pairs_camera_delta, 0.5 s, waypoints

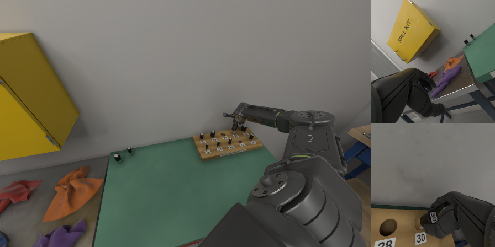R 298 19 854, 1 77 64, 40 -59 70, 23, tips 13 21 104, 20 57 105, 5 57 106, -8 36 47, -18 35 43. L -336 488 293, -32 42 85, 56 81 -19, 39, tips 13 -14 105, 18 -66 105, 3 -65 105, -11 -65 102, -23 -67 92. Base. Head -40 40. Camera 1463, 0 -77 -64

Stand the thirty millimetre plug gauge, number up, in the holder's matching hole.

R: position x=+0 y=+3 z=+3 rotation rx=+0.4 ry=-0.3 rz=-0.2 grip=-15 thumb thumb_x=+2 thumb_y=+17 thumb_z=-5 index index_x=+0 index_y=-8 index_z=-2 middle middle_x=-1 middle_y=-10 middle_z=-4 ring ring_x=+0 ring_y=-1 ring_z=+0 little little_x=+1 little_y=-1 little_z=+0 | L: position x=+0 y=+0 z=+0 rotation rx=+0.0 ry=-0.1 rz=+0.0 grip=-1 thumb thumb_x=+0 thumb_y=+0 thumb_z=+0 index index_x=+0 index_y=+0 index_z=+0 middle middle_x=+0 middle_y=+0 middle_z=+0 ring ring_x=+0 ring_y=+0 ring_z=+0 little little_x=+0 little_y=+0 little_z=+0 | base forward=+0 left=+0 turn_left=+0.0
